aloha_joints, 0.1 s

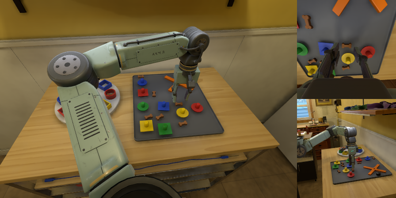R joints -30 107 81 107 -109 -94 -73, 641 -206 931, 0 0 -100, -11 -99 0, 43. Torso joints 616. Base. Head -7 45. Camera 236 -10 1347, 70 -9 -71, -13 -99 0
[-0.518, 1.864, 1.411, 1.869, -1.897, -1.635, -1.278, 0.35, 0.616, 0.000, 0.000, 0.000, -0.126, 0.793]

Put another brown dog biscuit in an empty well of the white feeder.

[-0.520, 1.847, 1.443, 1.888, -1.872, -1.607, -1.276, 0.35, 0.616, 0.000, 0.000, 0.000, -0.127, 0.793]
